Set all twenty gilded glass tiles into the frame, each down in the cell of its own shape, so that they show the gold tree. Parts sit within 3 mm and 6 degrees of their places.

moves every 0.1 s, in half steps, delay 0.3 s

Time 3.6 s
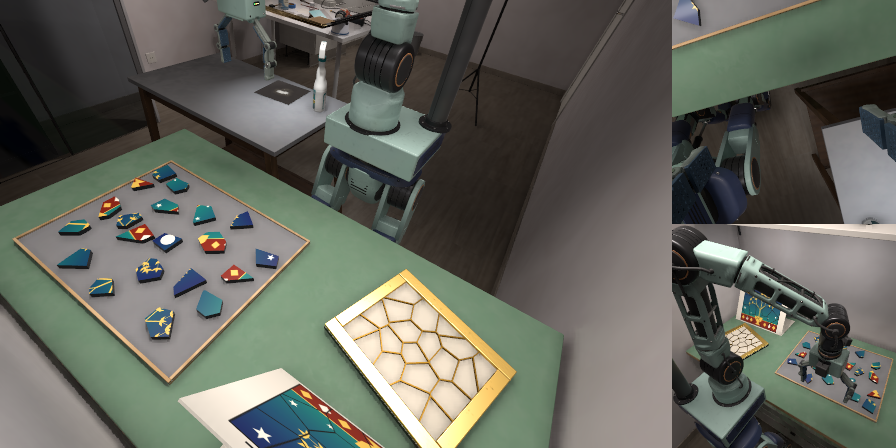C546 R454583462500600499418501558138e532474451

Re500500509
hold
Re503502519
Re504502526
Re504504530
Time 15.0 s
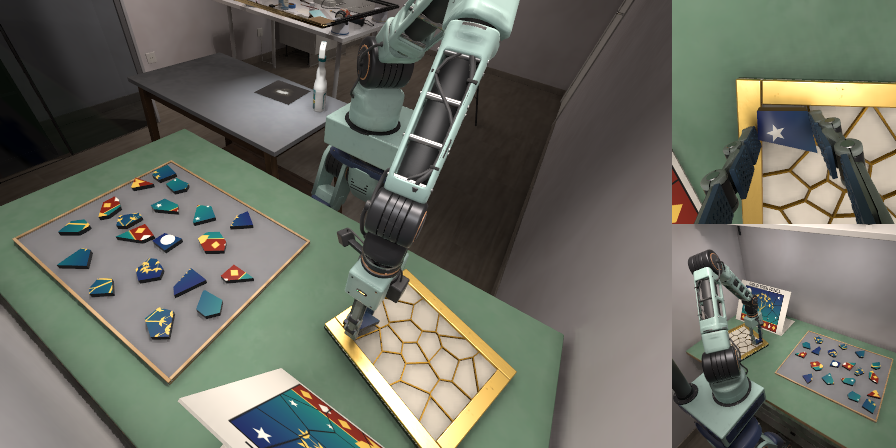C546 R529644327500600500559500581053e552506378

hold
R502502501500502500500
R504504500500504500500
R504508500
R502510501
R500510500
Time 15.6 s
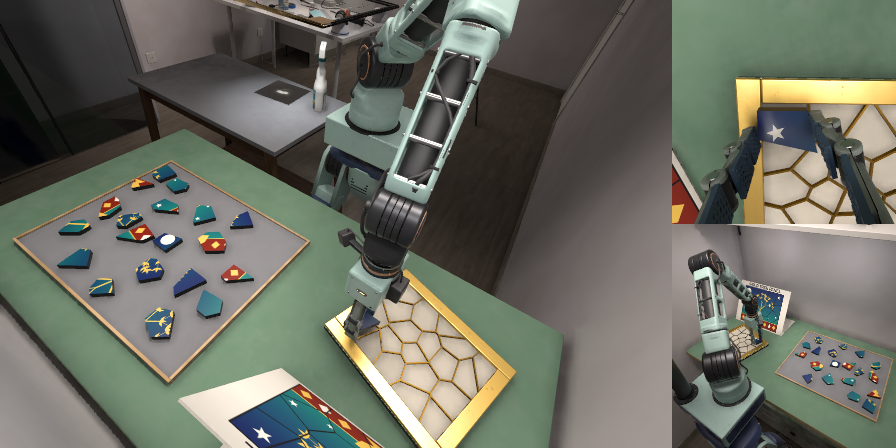C546 R530644327501600500561500579053e552506378

R500510500
R500510500
R500510500
R500508500
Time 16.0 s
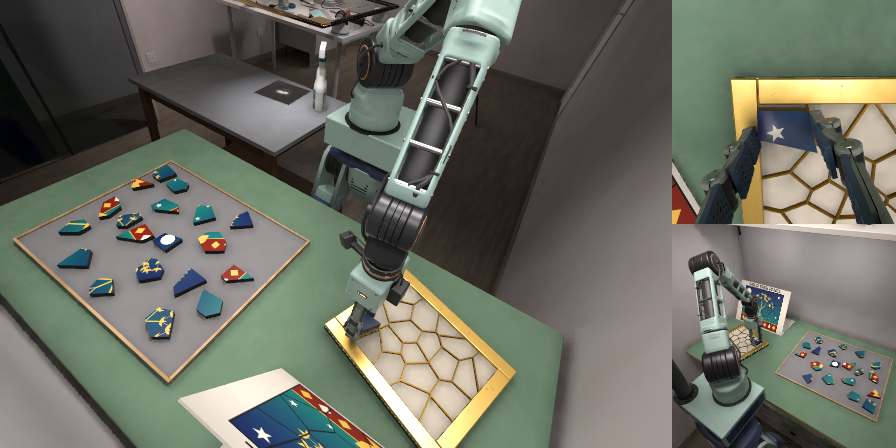C546 R530646327500600500562500579053e552507377

R500508500
hold
hold
hold
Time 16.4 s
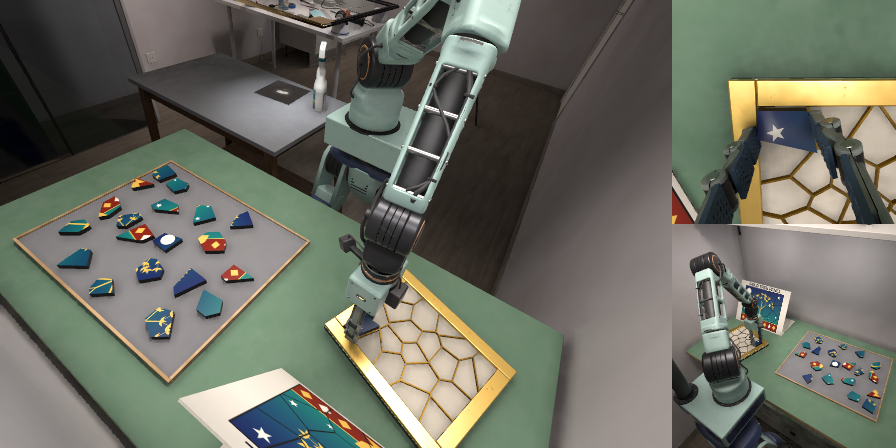C546 R530648327501600500562500579053e552508376

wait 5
R500500500500500500514
R500500500500500500505
hold
hold
R500498500
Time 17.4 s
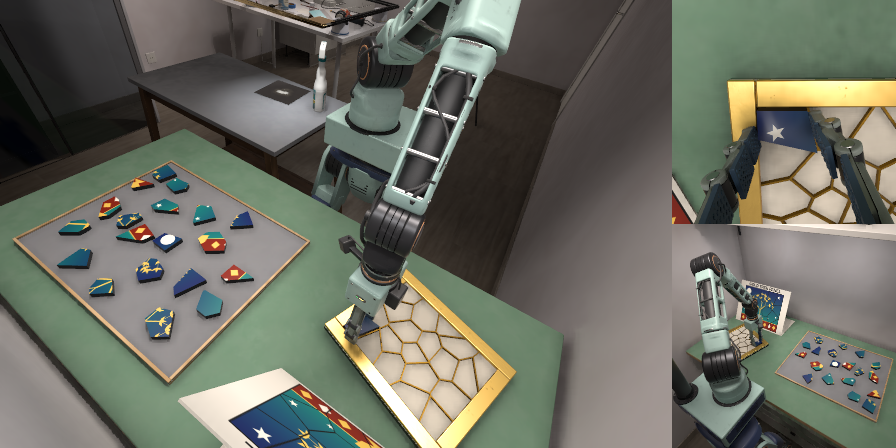C546 R530648327500600500562500579054e552509376

R500494500
R497486501500498500500
R492478503500492500500
R480474504502480501514
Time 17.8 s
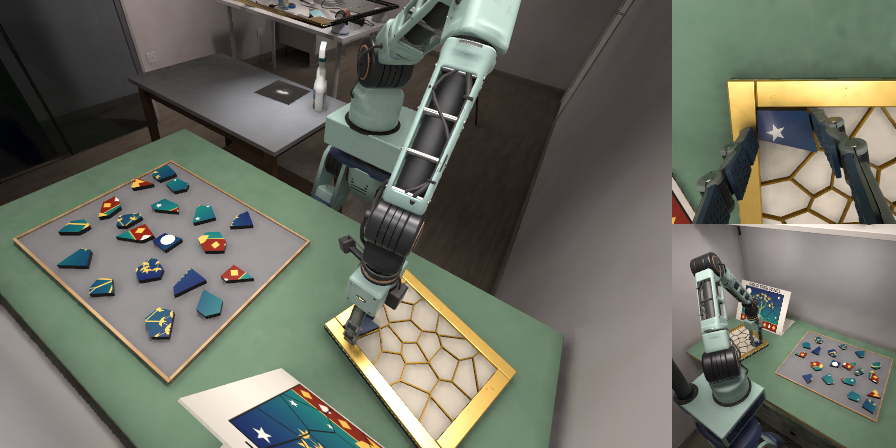C546 R530648327500600500562500579058e552508376

R461476509502462501500
R444482512500448500500
R434490516500438500500
R431498517502434501500
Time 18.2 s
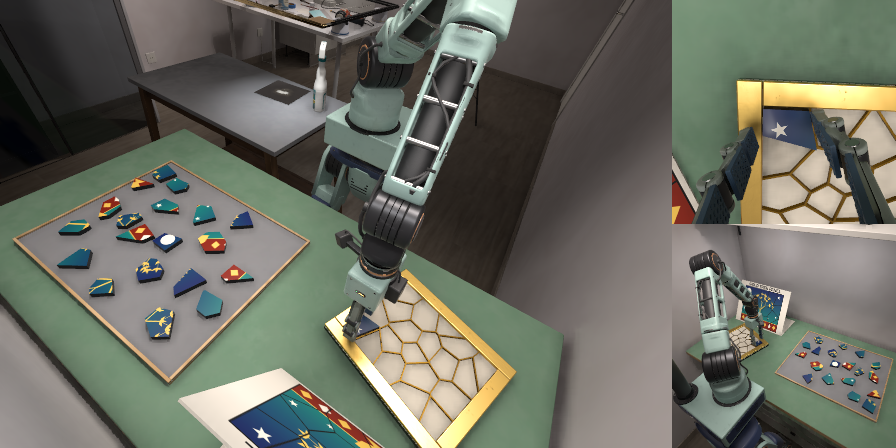C546 R528644327500600500556500583061e550506378

R429500516502430501500
R429500516500432500500
R428500518500432500500
R429500516502432501500
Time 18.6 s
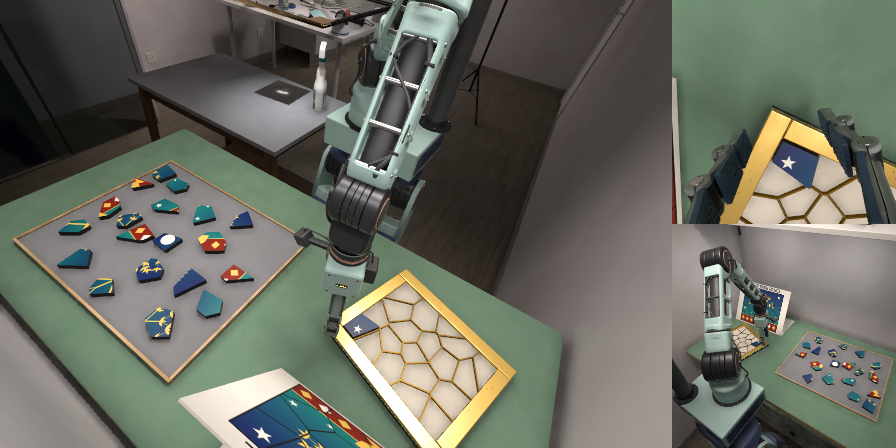C546 R515642330500600500514500599072e538502379

R429500516502432501500
R428500518500430500500
R428500518501430498500
R427500516502430501500
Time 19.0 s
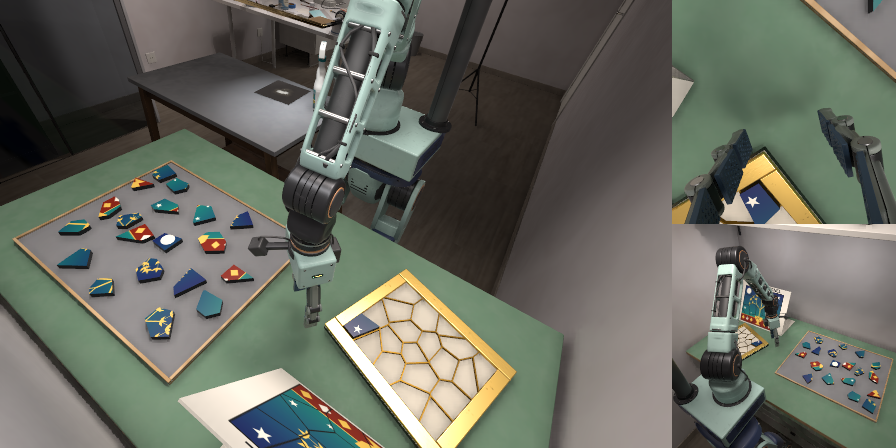C546 R500642334500600500463500593072e524502381

R429502516502432501500
R431500517500432500500
R428500518501432498500
R428500518501430498500
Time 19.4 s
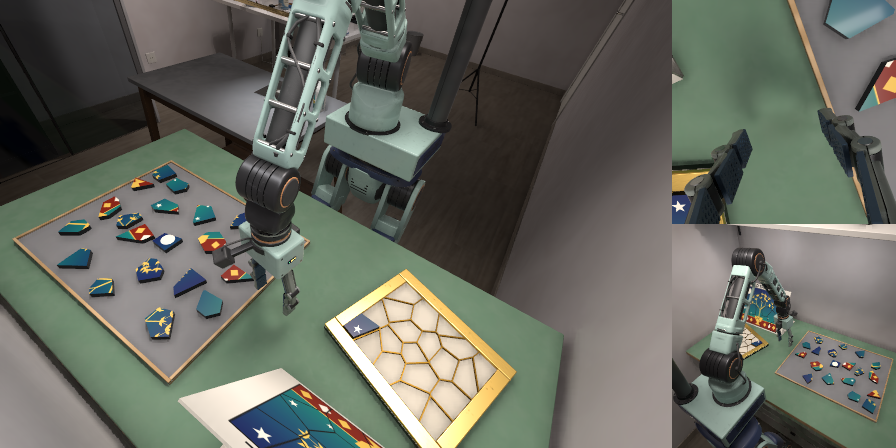C546 R484642337500600500421500562072e510503385

R429500516500430500500
R430500519500432500500
R428502518500432500500
R429504516500432500500
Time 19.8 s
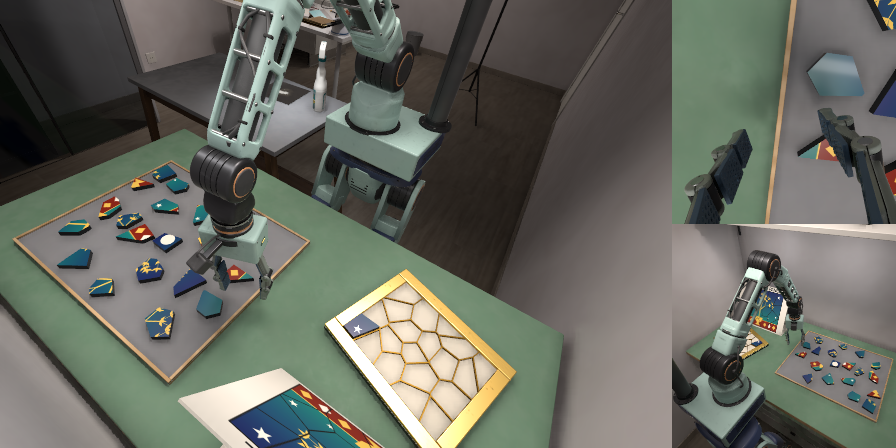C546 R469642341501600500401500514072e496505391

R429508516500432500500
R434512516500434500500
R436516515500438500500
R446514513500448500500
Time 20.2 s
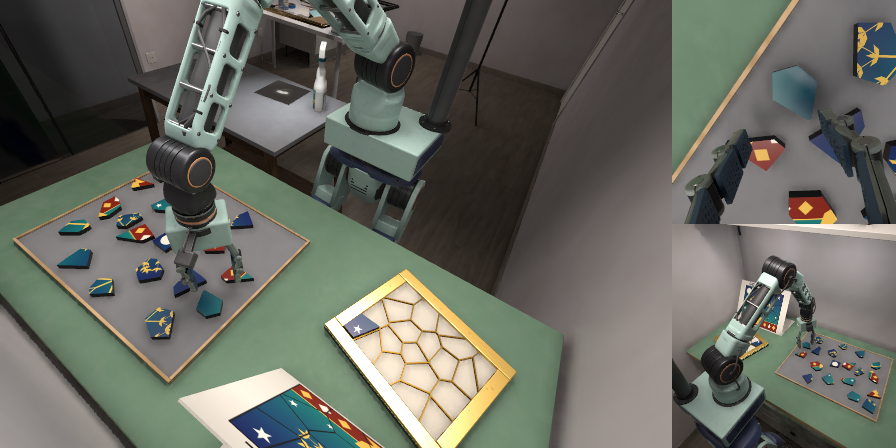C546 R455642344501600500405501469072e484509397

R463510510500462500500
R478506505500478500500
hold
R497500501499498502500
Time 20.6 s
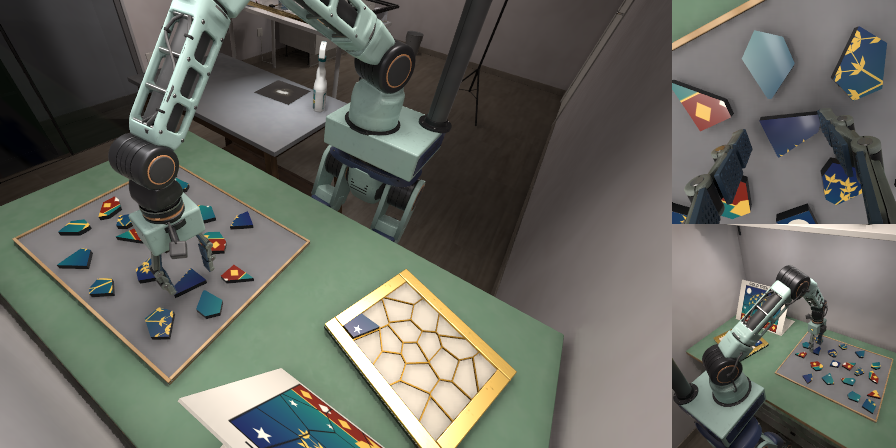C546 R441644347501600500430501428072e474516403

hold
hold
R500508496
R501516492
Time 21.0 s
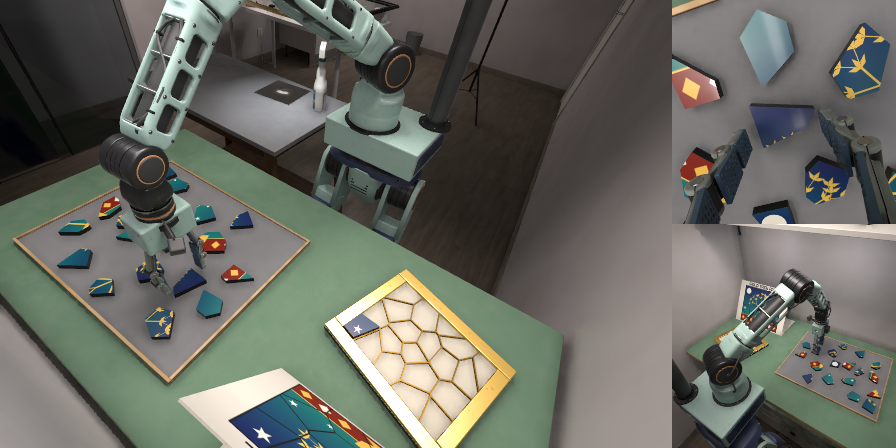C546 R437646348501600500442501419072e471518404

R501520494
R501516498
R500510500500498500500
R500506500
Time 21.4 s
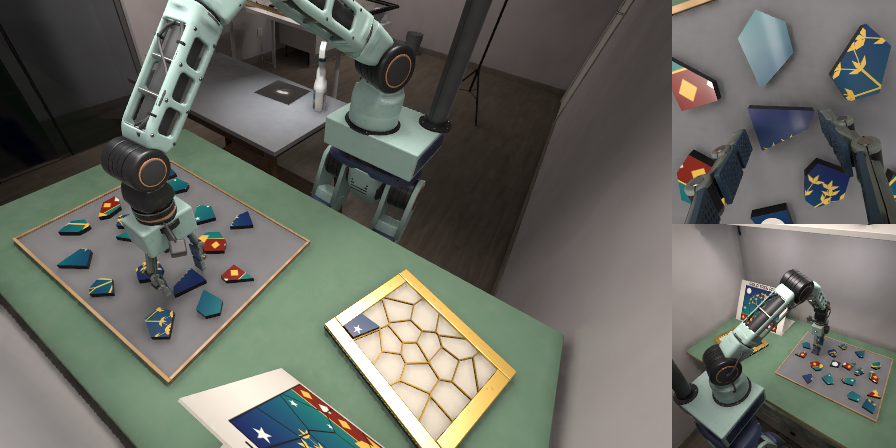C546 R437647348501600500442500419072e471519403

hold
hold
R502500501500500500487
hold
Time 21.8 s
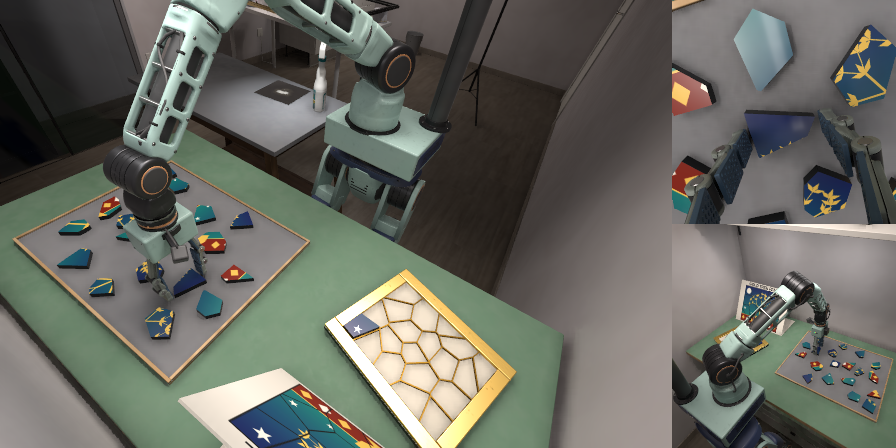C546 R437650347501600500442500418072e471521402

hold
hold
hold
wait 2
R500494500
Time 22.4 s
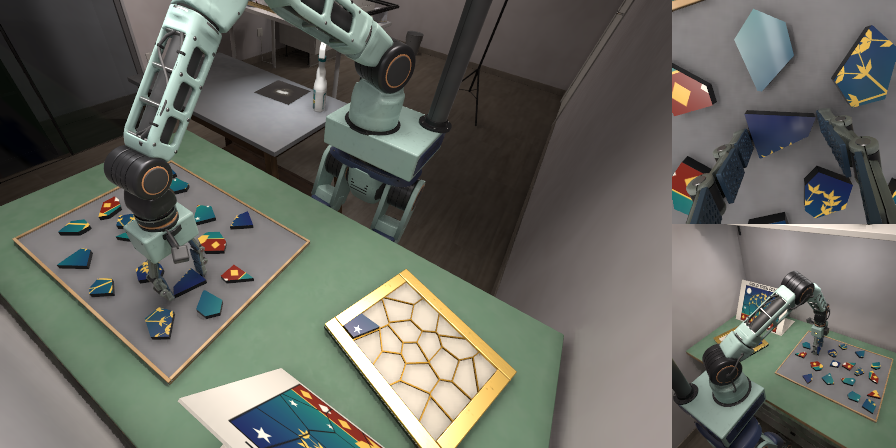C546 R437650347501600500442500418070e471521402

R500486500
R505474498500504500500
R514464493500506500500
R534462482500514500500
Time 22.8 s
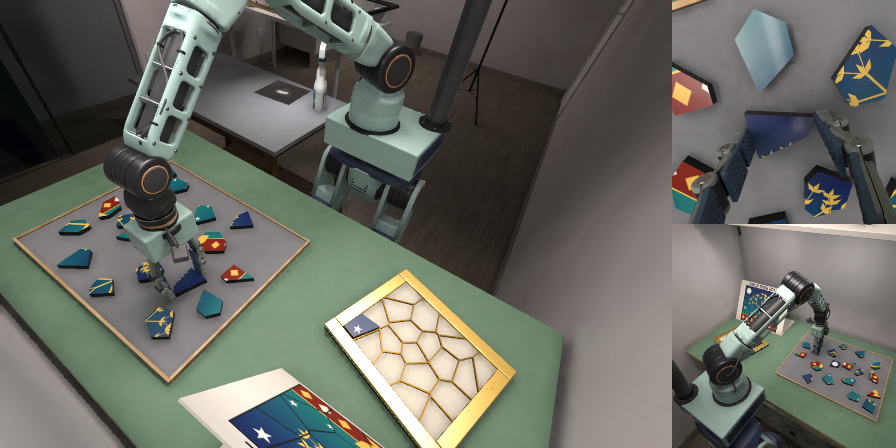C546 R437649347501600500442500418065e471520402

R556466473500522500500
R578478463502530501500
R589490457502534501500
R595496455500538500500
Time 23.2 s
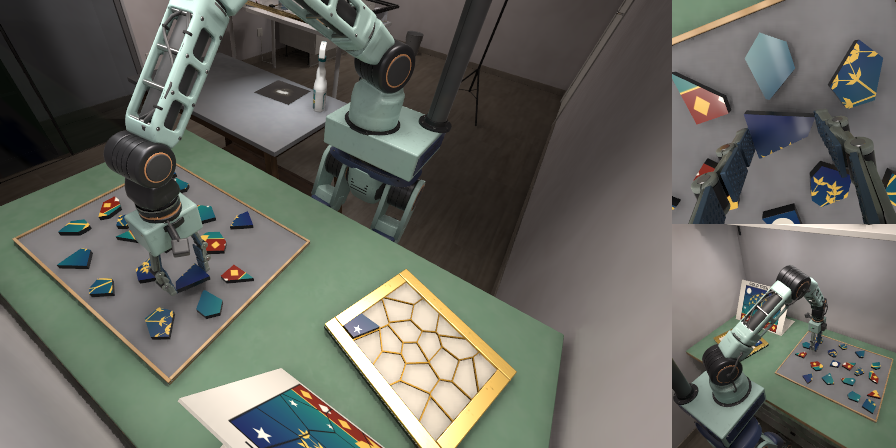C546 R442642345501600500436500423065e474515403

R596498457500538500500
R597498456498538499500
R595500455498538499500
R595500455499536497500
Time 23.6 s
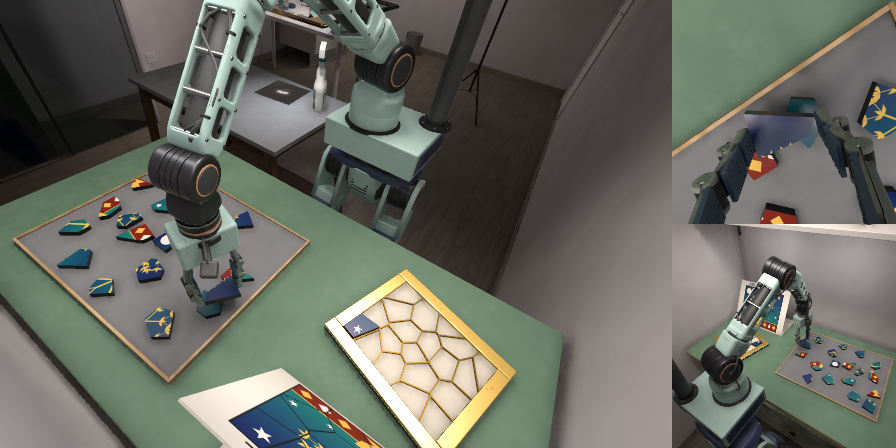C546 R461640336500600501418500443065e485510395

R597500456500536500500
R597500456500538500500
R597498454498538499500
R597498454498538499500
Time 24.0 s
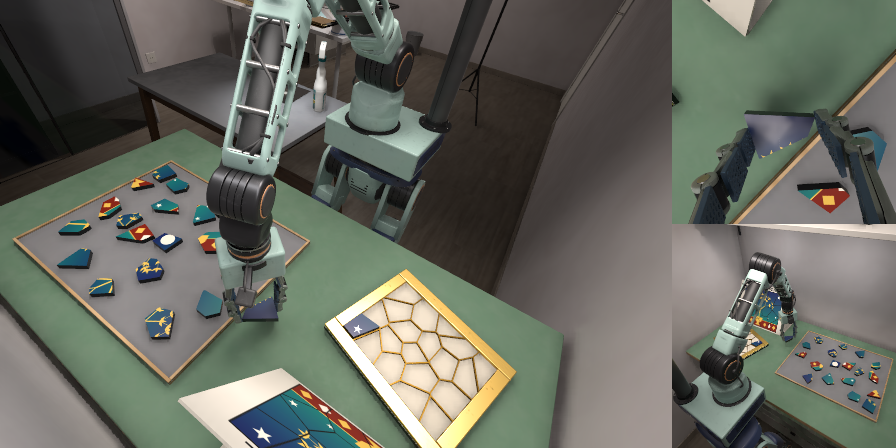C546 R480640328501600500406501465065e498508387

R594500457498538499500
R594500457500538500500
R597500456498538499500
R597500454498538499500
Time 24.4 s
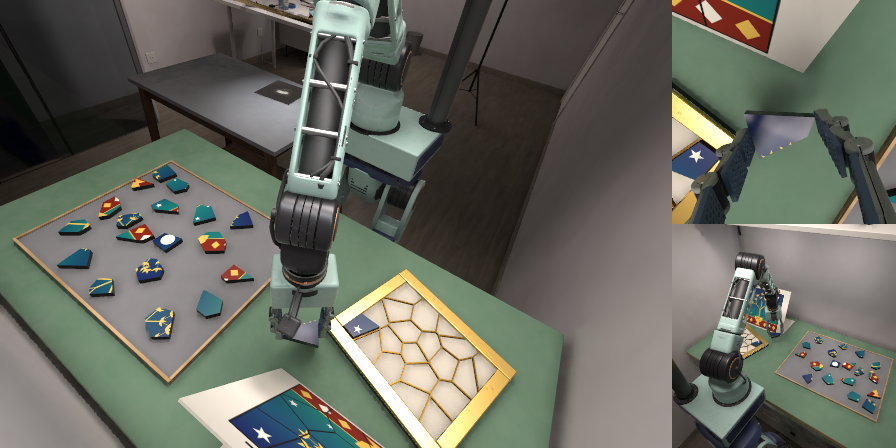C546 R503640317501600500400501496065e511508380

R597502456498538499500
R597506456500538500500
R594510457500536500500
R589514459498534499500
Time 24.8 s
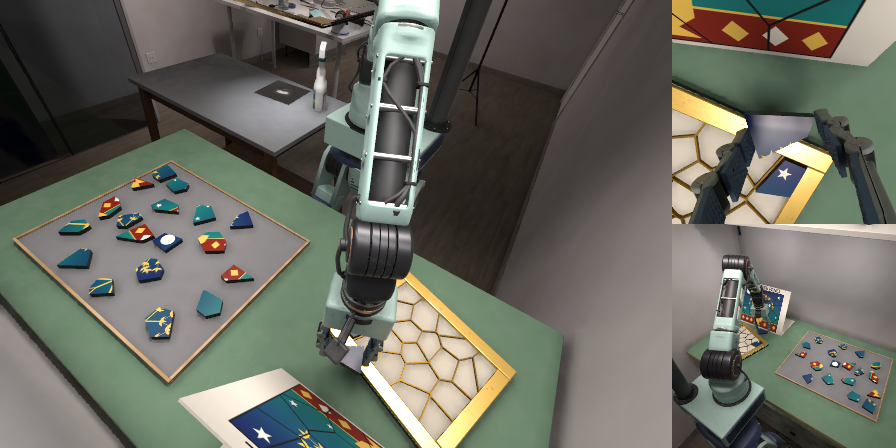C546 R521640309501600500402501521065e525510374

R582516464498532499500
R558512473498522499500
R536508483498514499500
R514502493
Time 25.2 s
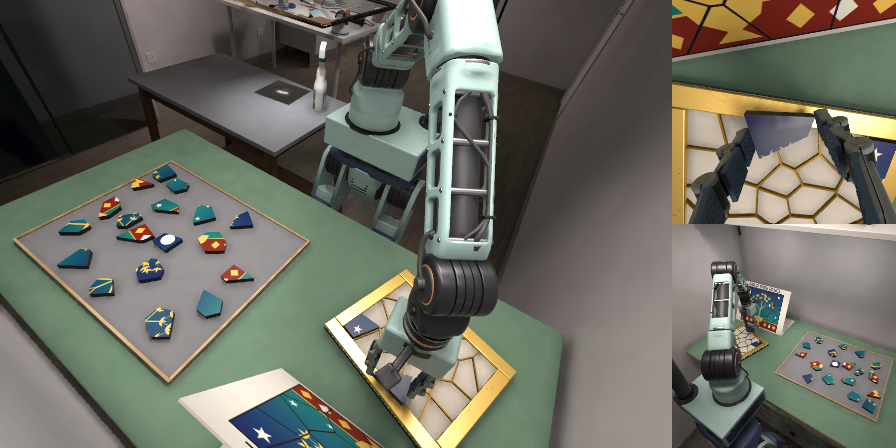C546 R544643298501600500413501550065e539517368

R503500497
hold
R500500500
hold
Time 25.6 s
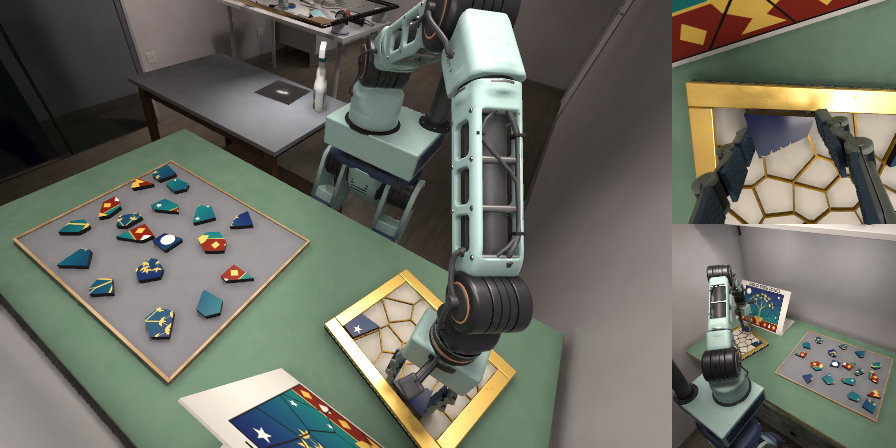C546 R551644295501600500418501558065e545522366

R501502503
R503506503
R503508503
R502508501
R500508500
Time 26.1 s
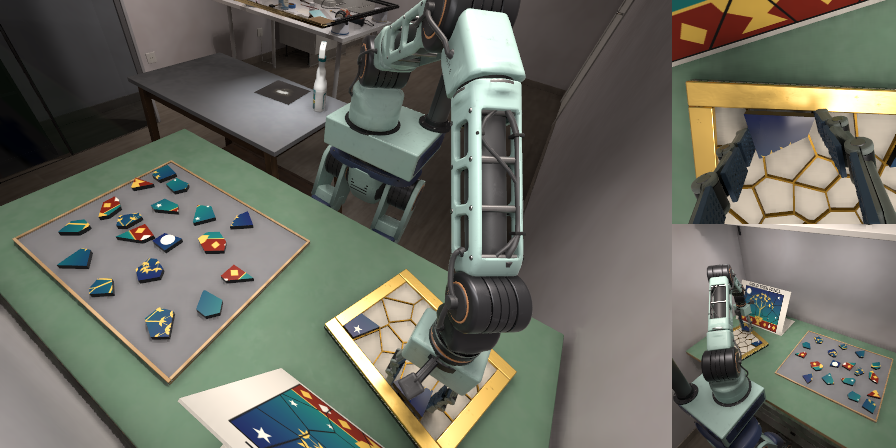C546 R551644296501600499418501558065e545522366

R500508500
R500508500
R500508500
R500508500
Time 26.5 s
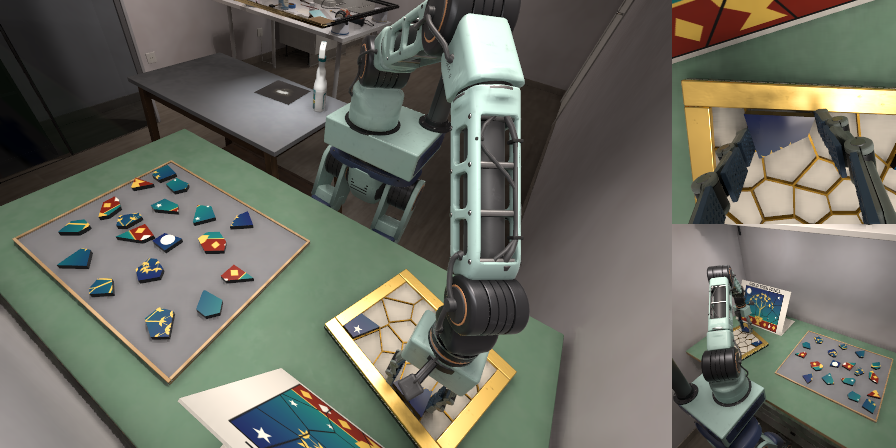C546 R551646296501600499418501558065e545522366

R500508500
hold
hold
hold
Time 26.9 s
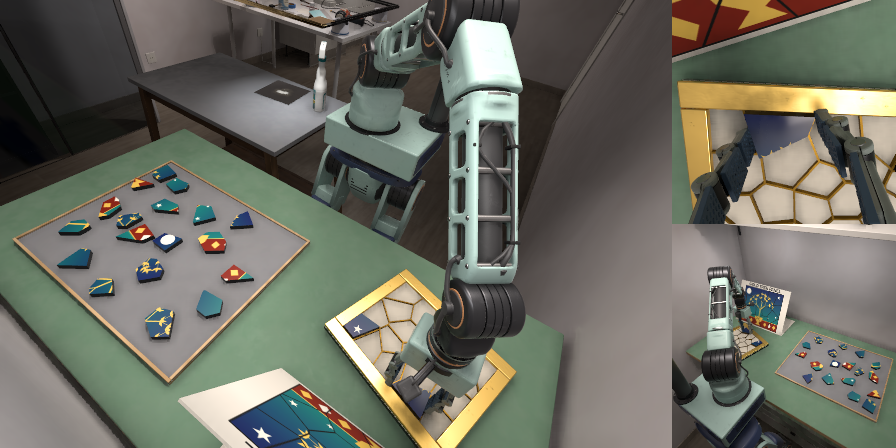C546 R551648296501600499418501558065e545524365

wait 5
R500500500500500500514
R500500500500500500506
hold
hold
R500498500
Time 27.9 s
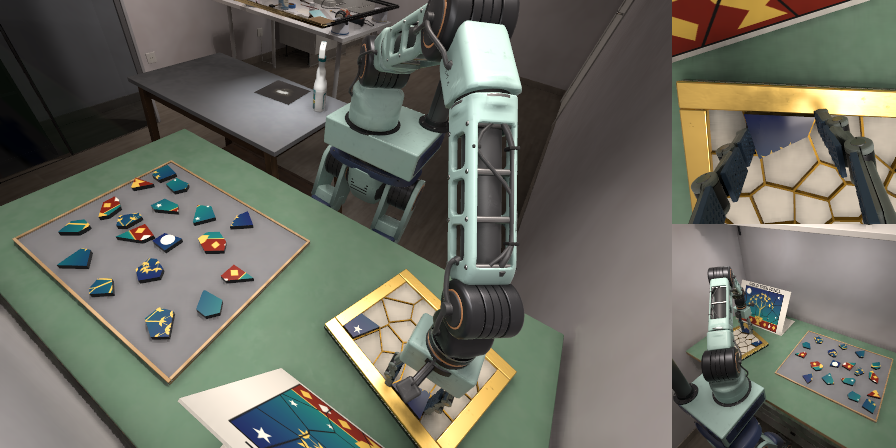C546 R551648296501600499418501558065e545524365

R500492500
R497486503
R489478506502502501500
R470474513502506501494
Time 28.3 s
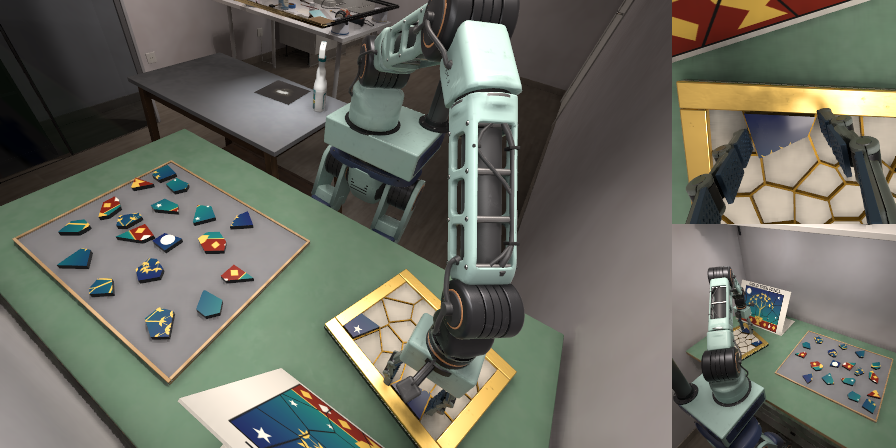C546 R551648296501600499418501558071e545524365

R443476525500508500500
R421482535500510500500
R405488541500514500500
R401496545500514500500
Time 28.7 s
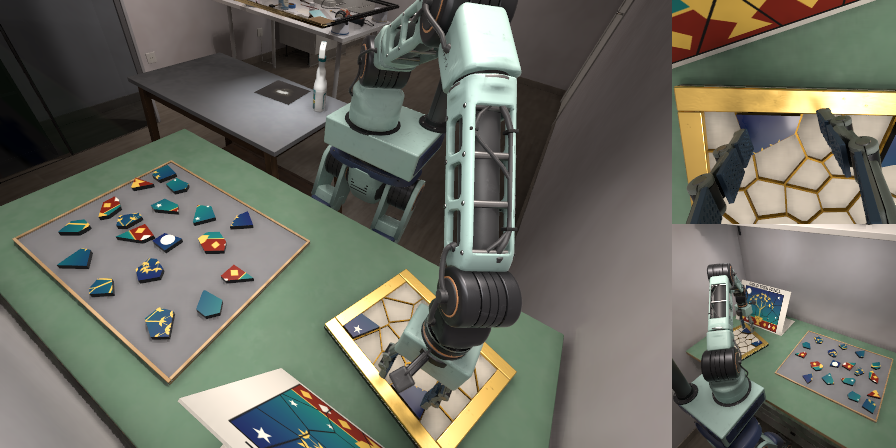C546 R547643298501600500420501560066e544520367

R396500547500514500500
R396500547503514499500
R398500546503514499500
R397500544502514501500
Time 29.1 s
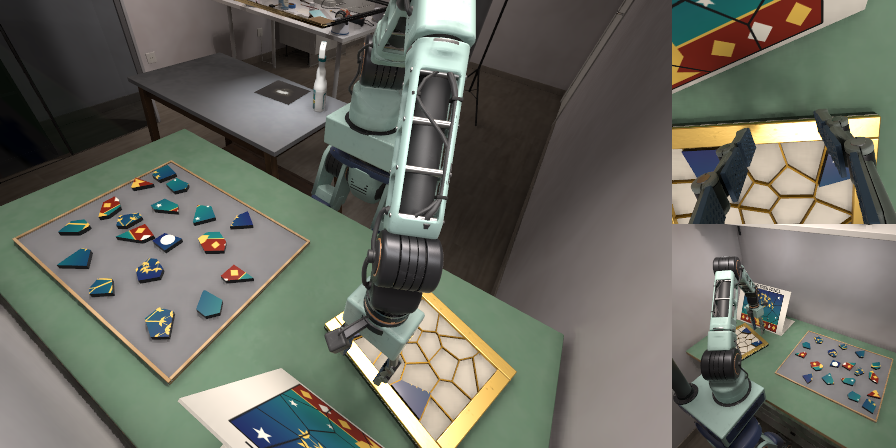C546 R526641307501600499426501567065e534512371

R399500545502514501500
R399500545502514501500
R396500547500514500500
R395500549500514500500
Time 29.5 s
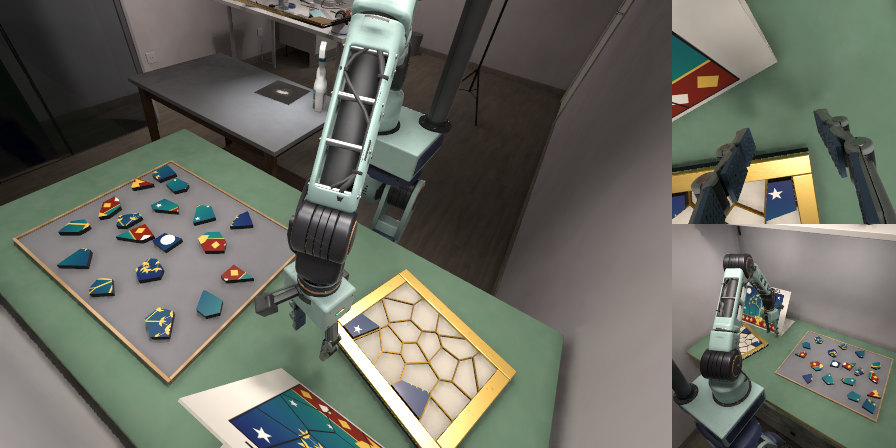C546 R503641317501600500434501575065e523509375

R396500547501514503500
R398500546501514503500
R400500543500514500500
R396498546500516500500
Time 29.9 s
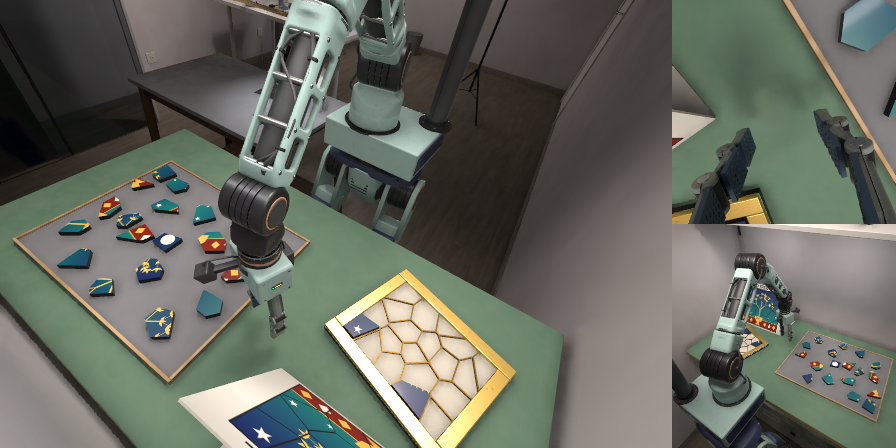C546 R484641326501600500441501581065e511508380

R396500547502516501500
R397500548502514501500
R396502547500514500500
R396502546500514500500
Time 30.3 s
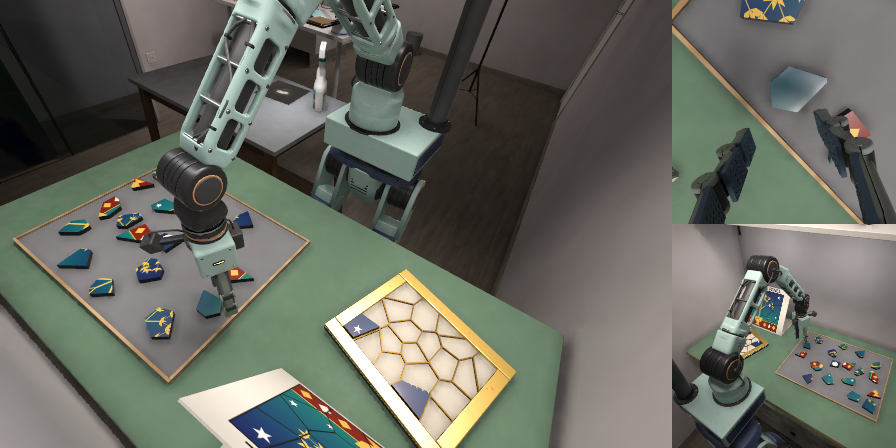C546 R459641337501600500452500587065e500509384

R399506545500514500500
R402510544499514502500
R406514543499512502500
R422514537501510503500
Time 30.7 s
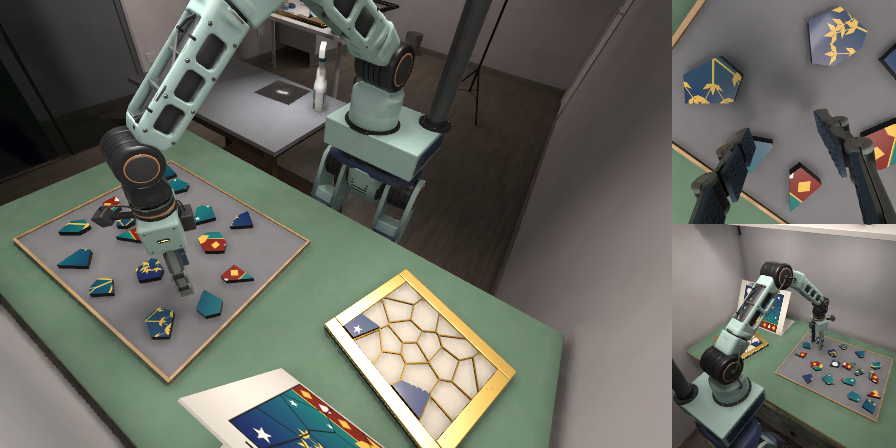C546 R436642346501600500461500592065e488514389

R445512526501508503500
R470506513500504500500
hold
hold
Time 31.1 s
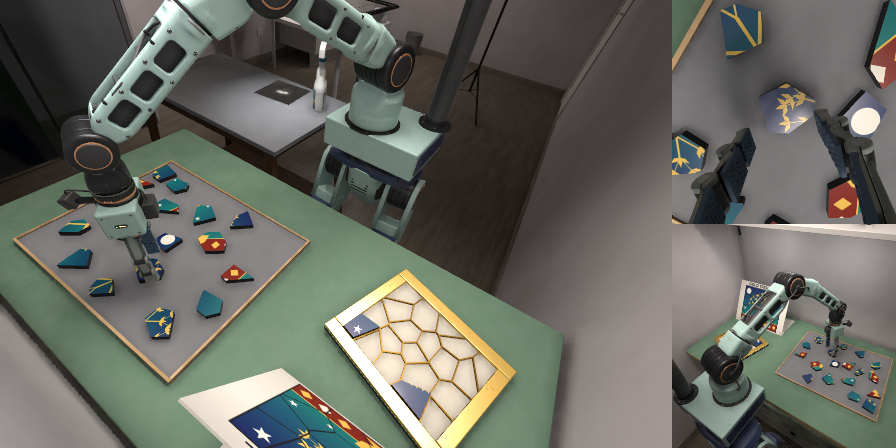C546 R419644354501600500469500595065e477522393

hold
R500500500
R498504499
R501514498500502500500
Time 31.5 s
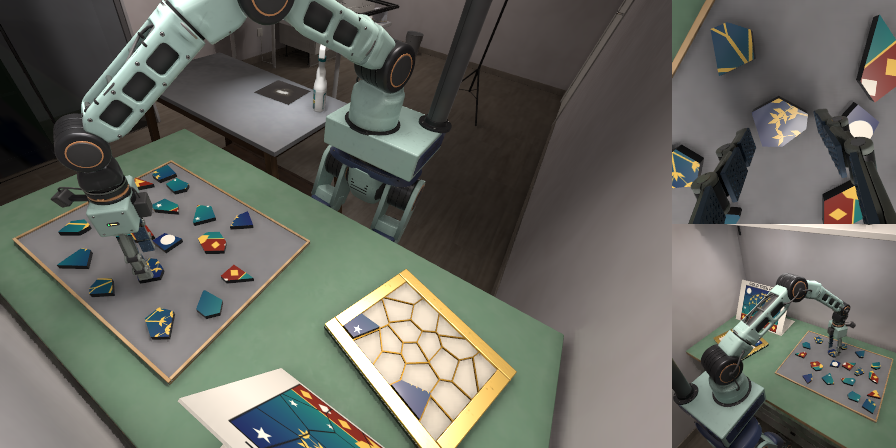C546 R415645356501600500470500596065e475524393

R501520498
R501520498
R498516499
R500512500
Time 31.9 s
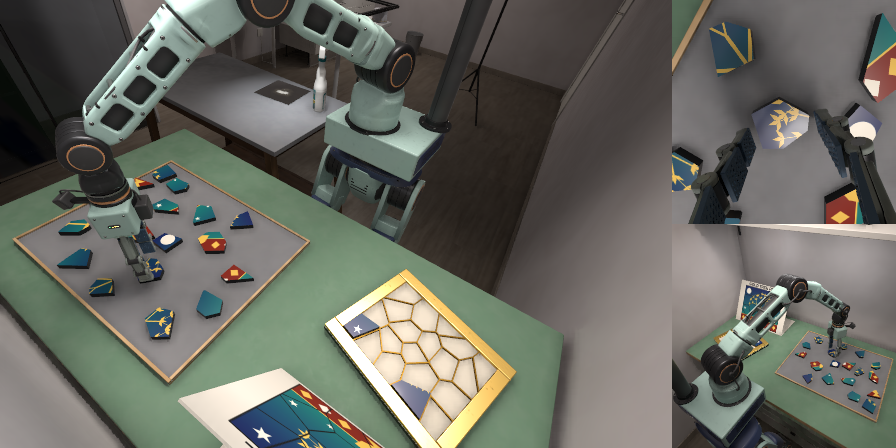C546 R415647356501600500471500596065e475525393

R500506500
hold
R500500500500500500487
hold
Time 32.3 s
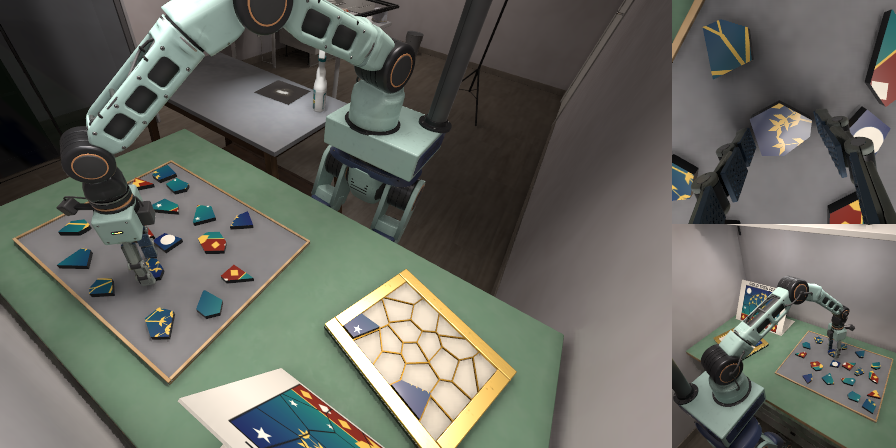C546 R415650356501600500471500596065e474527392

hold
hold
hold
R500494500
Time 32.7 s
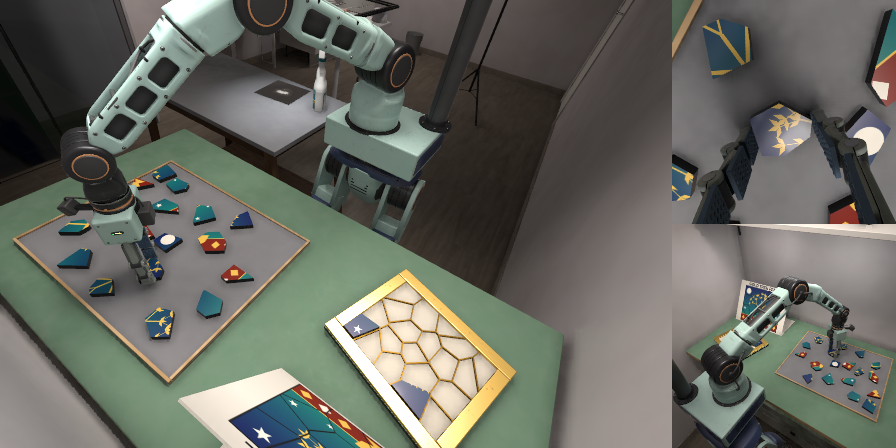C546 R415650356501600500471500596057e474527392

R500486500
R505474498500502500500
R512464497500504500500
R532460488500508500500
R553462480500514500500
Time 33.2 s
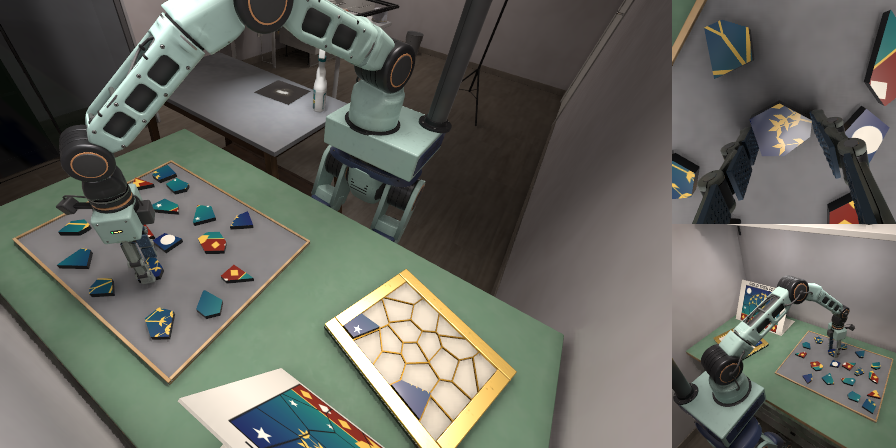C546 R415649356501600500471500596057e474526393

R577474471500520500500
R592488467500524500500
R600496463500526500500
R602498462501526498500
